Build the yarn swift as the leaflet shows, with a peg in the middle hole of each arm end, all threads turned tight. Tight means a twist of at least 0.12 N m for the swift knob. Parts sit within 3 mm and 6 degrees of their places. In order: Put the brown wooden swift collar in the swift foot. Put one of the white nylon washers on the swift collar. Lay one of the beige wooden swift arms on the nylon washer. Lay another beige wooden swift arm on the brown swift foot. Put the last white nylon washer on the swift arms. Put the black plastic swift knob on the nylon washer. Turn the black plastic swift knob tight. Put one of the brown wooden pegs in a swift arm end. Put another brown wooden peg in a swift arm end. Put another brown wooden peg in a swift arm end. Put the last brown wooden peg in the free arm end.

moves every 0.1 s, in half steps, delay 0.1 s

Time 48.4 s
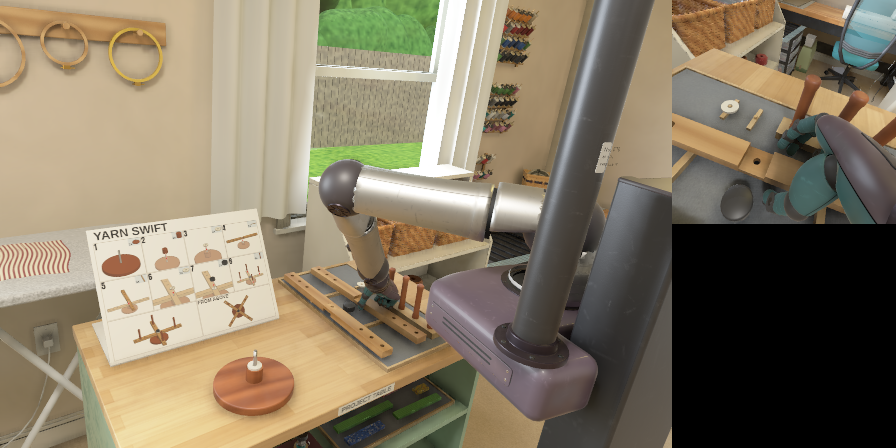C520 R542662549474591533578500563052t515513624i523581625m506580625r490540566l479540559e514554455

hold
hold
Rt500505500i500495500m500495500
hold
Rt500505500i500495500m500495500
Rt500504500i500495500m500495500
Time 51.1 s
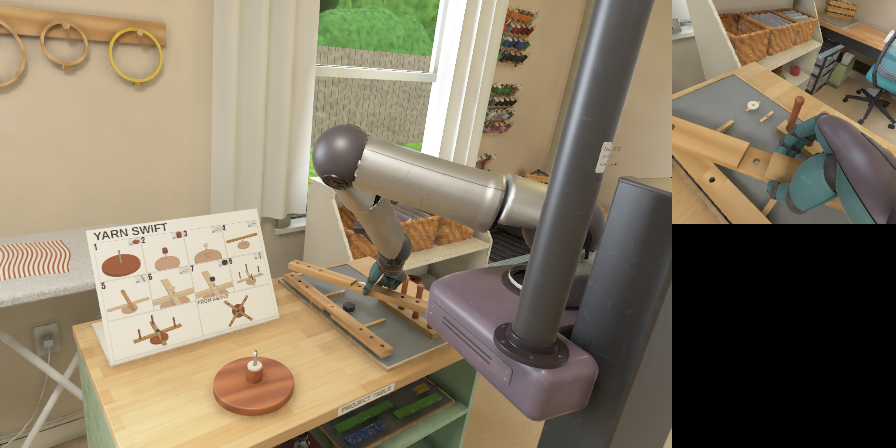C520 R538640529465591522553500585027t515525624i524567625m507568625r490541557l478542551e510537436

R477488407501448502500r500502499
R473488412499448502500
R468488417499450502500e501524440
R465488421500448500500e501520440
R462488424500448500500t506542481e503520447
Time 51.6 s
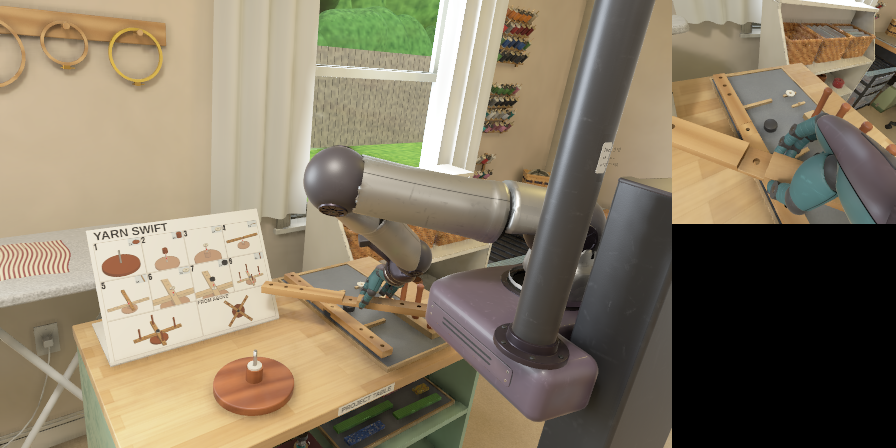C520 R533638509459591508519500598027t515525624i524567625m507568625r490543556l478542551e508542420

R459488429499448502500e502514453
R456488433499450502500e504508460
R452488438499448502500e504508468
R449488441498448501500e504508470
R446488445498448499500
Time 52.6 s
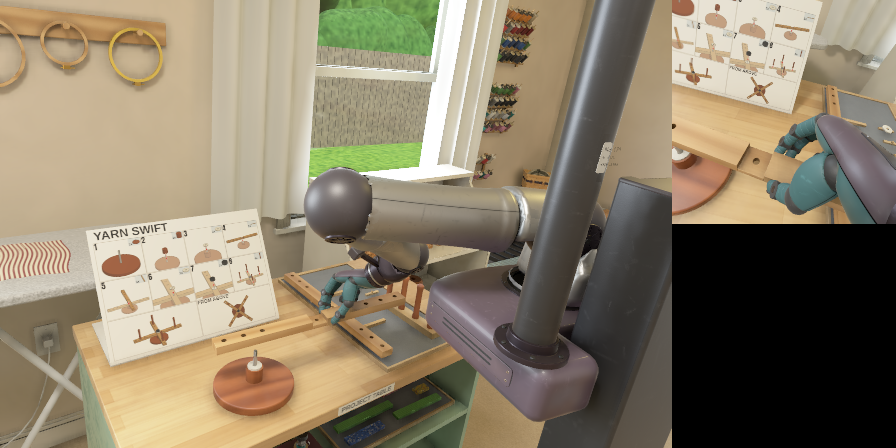C520 R511634483464591479449500586027t516525624i524567625m507567625r490543556l478542551e510546406

R426488466499448502500e501500498
R423488470498448501500e499502504
R422486474498450501500e498504506
R419488477500450500500e499508512
R418488481500450500500e497508512
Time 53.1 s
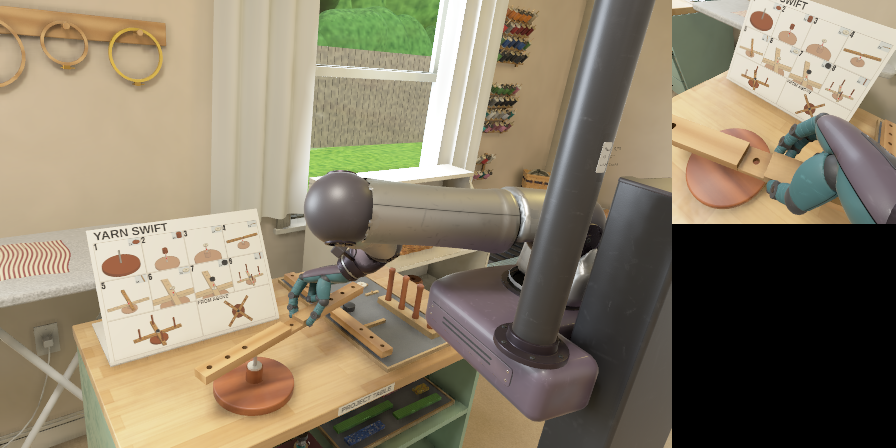C520 R496633476475591467421500562027t516525624i524567625m507567625r490543556l478542551e510547405

R417488485500450500500t506542480m498479491e495508517
R417488487499452502500e495514528
R422488490499456502500
R430492492499460502500
R440504493500466500500
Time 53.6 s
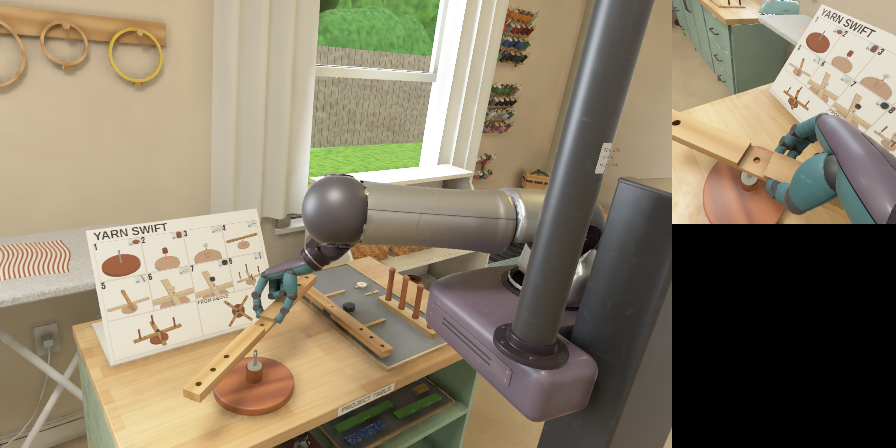C520 R479631473488591460405501531027t517525624i523568625m505567625r490543556l478542551e509549409

R452520494500472500500
R466532495499480502500
R482536497
R492526498e499528510
Re500518500
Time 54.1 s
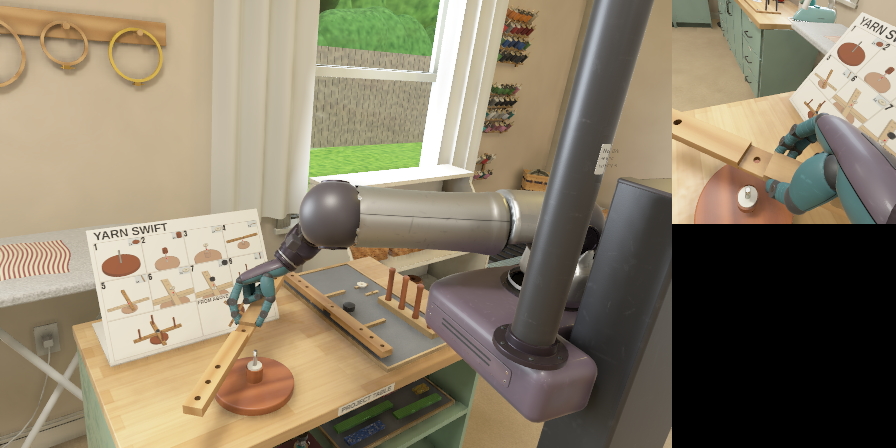C520 R470635472495591458401501512027t517525624i523568625m505567625r490543556l478542551e508553414

R502504499500500500500
hold
Rt503542480
hold
R513500499498500501500
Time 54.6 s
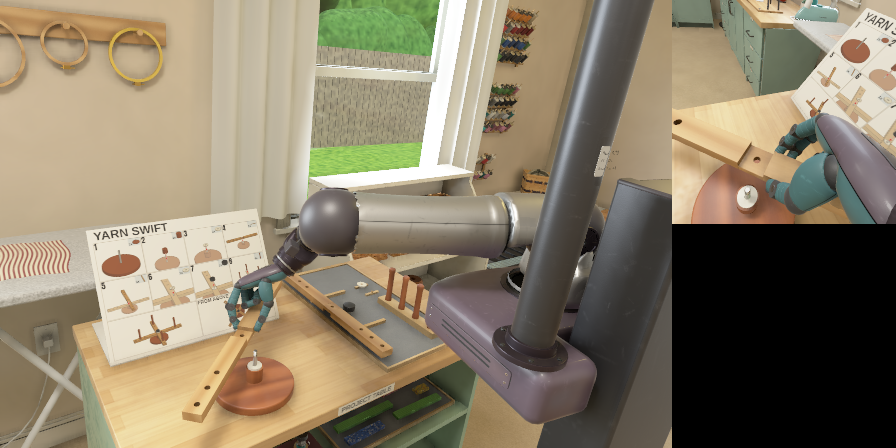C520 R469637472495591458401500512027t517525624i523568625m505567625r490543556l478542551e508555414

R531508500495500505500
R544514499493500504500
R544520499493500504500
R532520498493500502500
R519520499
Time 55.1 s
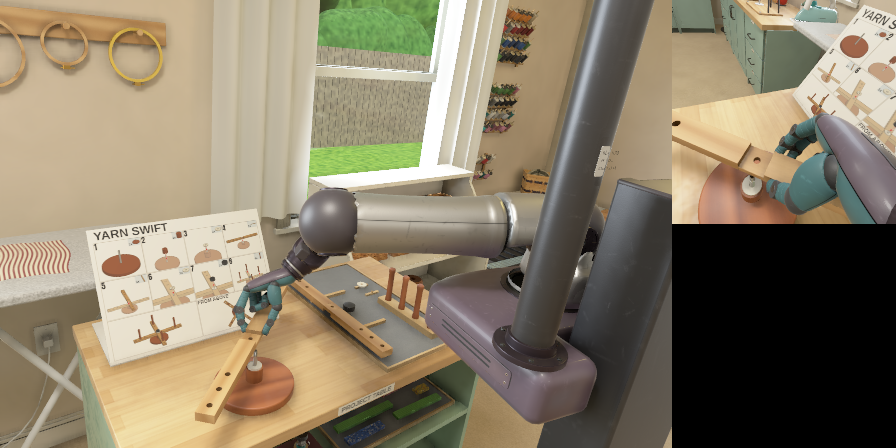C520 R474639472494589455401499512027t516525624i523568625m505567625r490543556l478542551e508556416

R509520498
R504522499
R504518499
hold
Rt503542480i498477491
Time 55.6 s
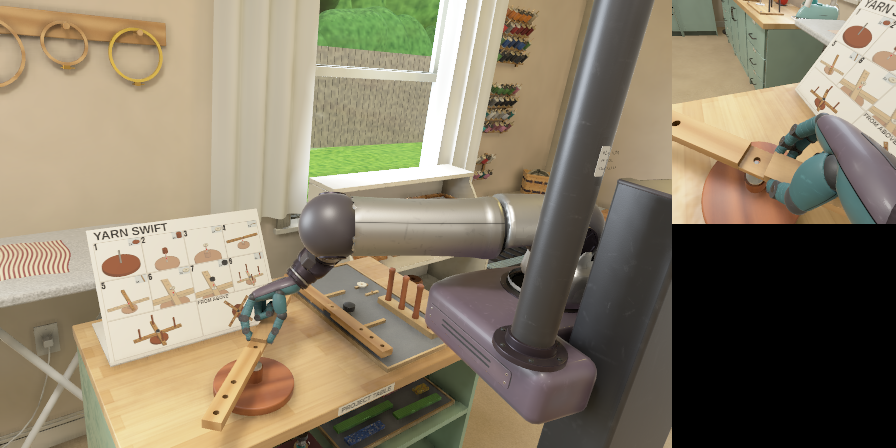C520 R476644472493588454401499512027t516525624i523568625m505567625r490543556l478542551e508558418

hold
hold
R502512499
R502524499501500498500e502522499
R502532499
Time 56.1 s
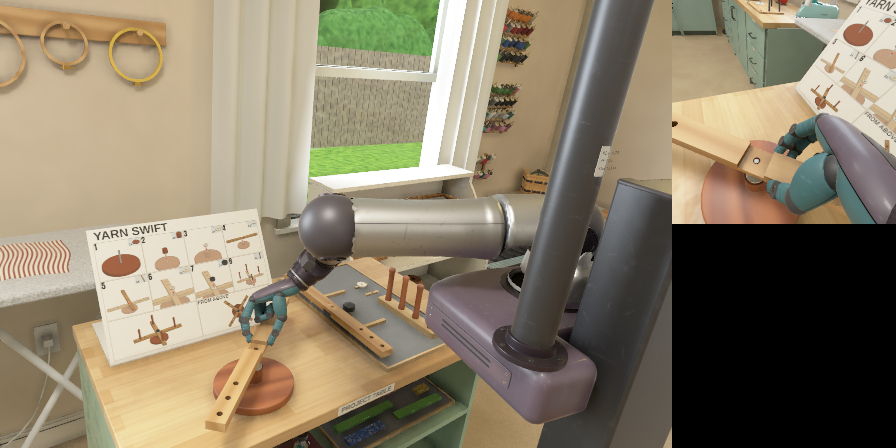C520 R476645472493588454401499512027t515525624i524567625m505567625r490543556l478542551e508559419

R502530499
R502528499
R502520499
R502512499
hold
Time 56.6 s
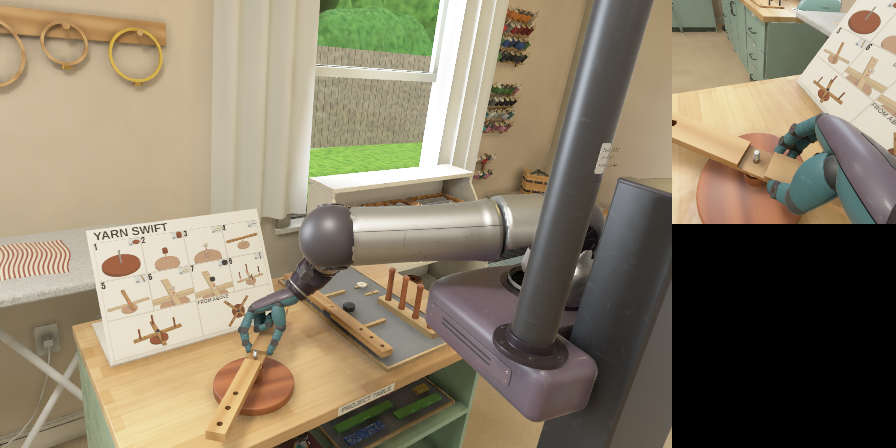C520 R476651471494589454401500512027t515525624i524567625m505567625r490543556l478542551e508563419

hold
hold
hold
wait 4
Rt501523493i498488496m501489496
Rt501500500i500499500m500499500
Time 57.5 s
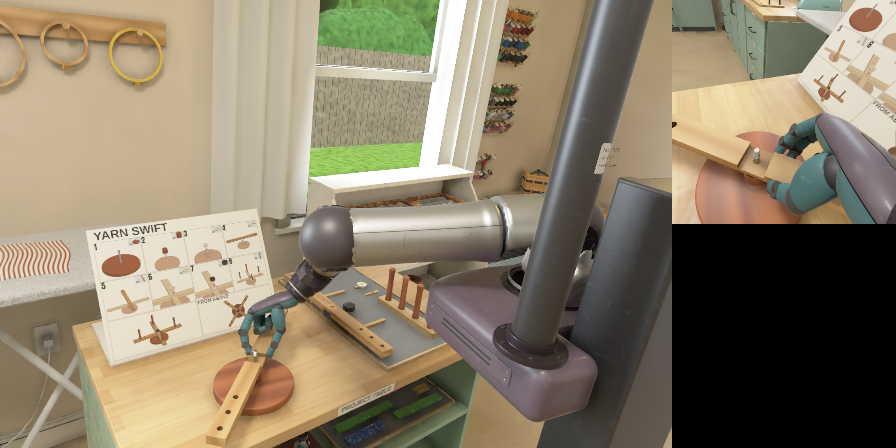C520 R476652471494589454401499512027t515525624i524567625m505567625r490543556l478542551e508564419

Rt500498500i500502500m500502500
Rt500496500i500504500m499504500
Rt499491499i500510500m500510500r500499502l500499501
Rt500488500i500513500m500513500r500496503l501498505
Rt500493500i500507500m501508500r500499505l500499503
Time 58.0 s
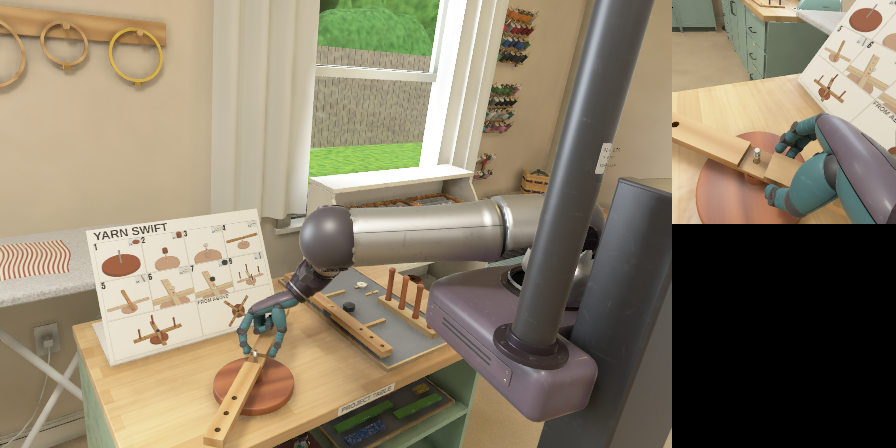C520 R476652471494589454401499512044t515517624i524576625m505575625r490542557l478541552e508564419

Rt500498500r500499504l501498503
Rt500501500r500501505l501498503
hold
R502482499r500501503l500500502
R502454499r500500502l500500502
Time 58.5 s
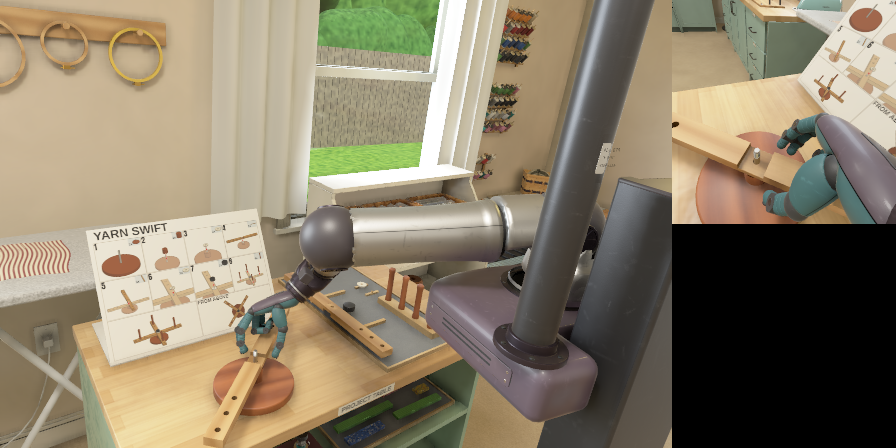C520 R476652471494589454401499512053t515513624i524580625m506581625r490541564l479538557e508564420

R506426502502504501500e498458477
R511410507502512499500r500499501l500500501e498444475
R518422517501524498500r500499501e500452477
R526450525500534500500
R535480534500542500500
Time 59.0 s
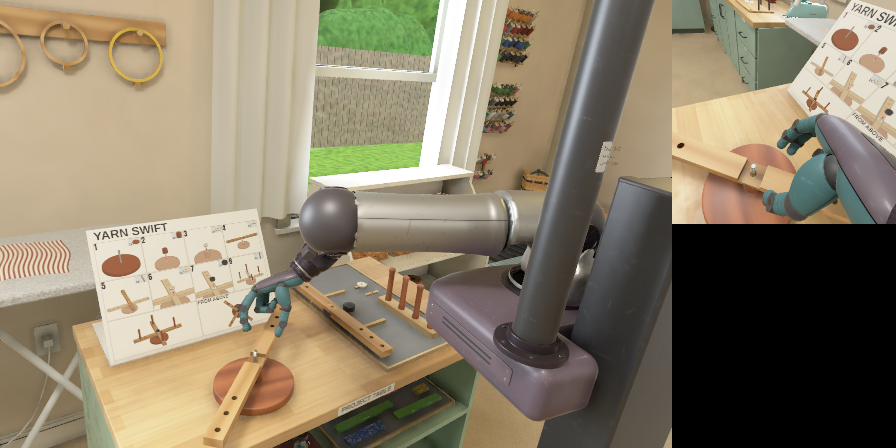C520 R478638473491589455402500520053t515513624i524580625m506581625r490540566l478539559e508555416

R536498536500546500500
R538506537500548500500
R536508536502550501500e502494486
R536508536502550499500
R537510534502550499500
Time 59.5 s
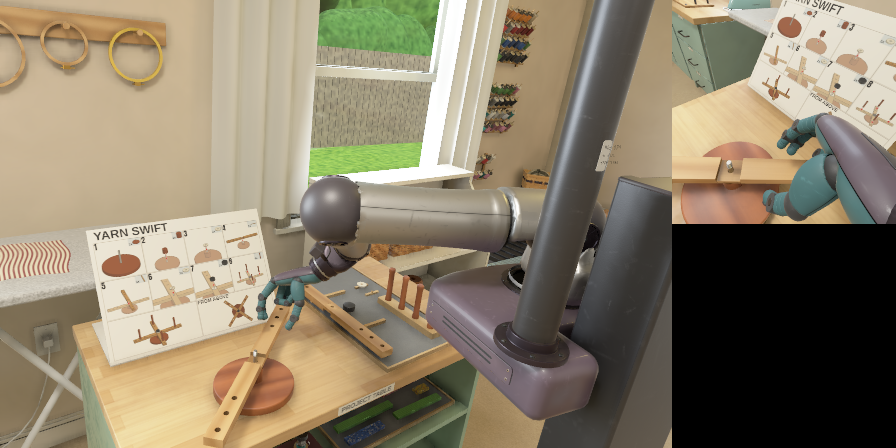C520 R484638481476589461414500551053t515513624i524580625m506581625r490540566l478539559e508551415

R538508537501550498500
R538510535500548500500e501494488
R537510534500548500500
R537510534502548499500
R537510534502550499500
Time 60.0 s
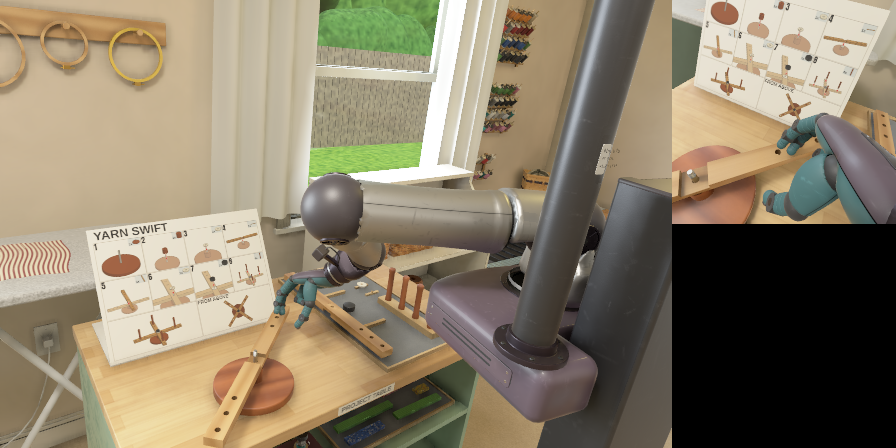C520 R491640489465589471436500577053t515513624i524580625m506581625r490540566l478539559e508550413

R536508536502550499500e502490484
R536508536500550500500e501490488
R536508536500550500500e502492492
R537510534501550498500e503492490
R535510534501550498500
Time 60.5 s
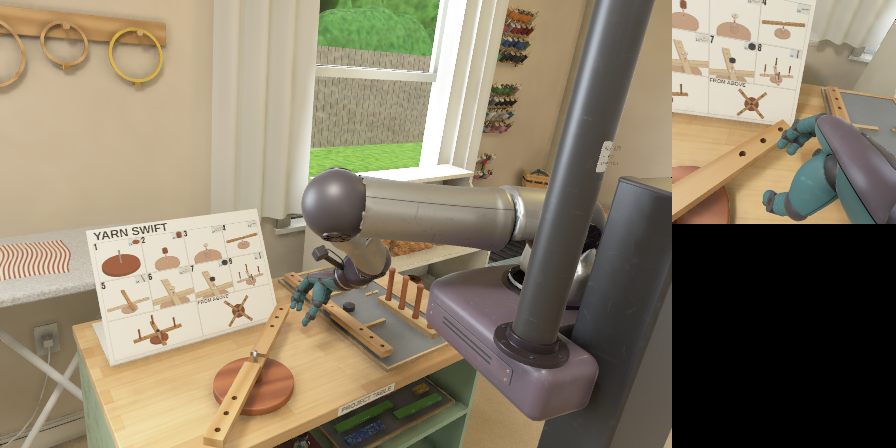C520 R497642497458590485467500594053t515513624i524580625m506581625r490540566l478539559e509547411

R533508533501548498500
R533508533501548498500
R534508536501548498500
R534508536502550499500
R534510536500550500500e500494508
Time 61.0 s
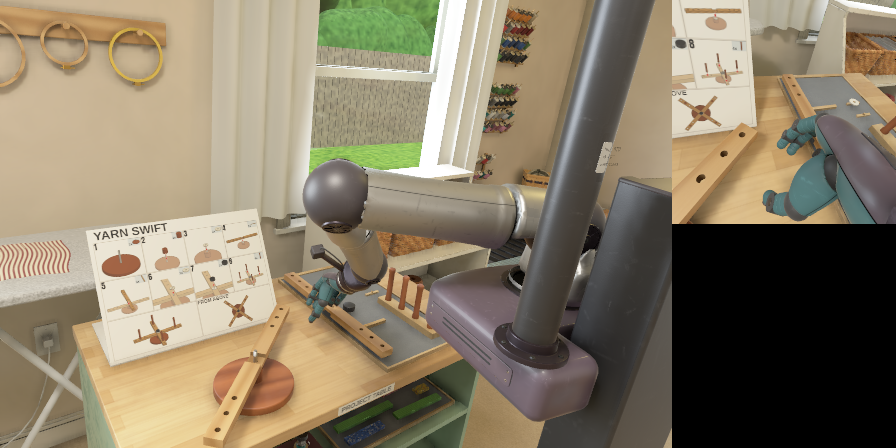C520 R504645505457590500501500600053t515513624i524580625m506581625r490540566l478539559e509544411

R533510533500550500500e499492510
R532510535500550500500
R533508533501550498500
R532508535501550498500
R532508535501550498500
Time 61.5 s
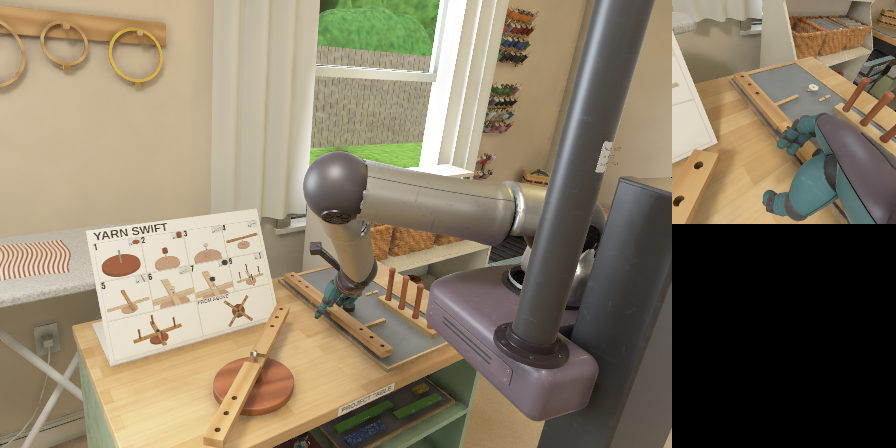C520 R510647513460590516536500593053t515513624i524580625m506581625r490540566l478539559e509542415

R532510535500548500500
R532508535500548500500
R532508535500548500500
R530508535499548498500
R527508532498544499500
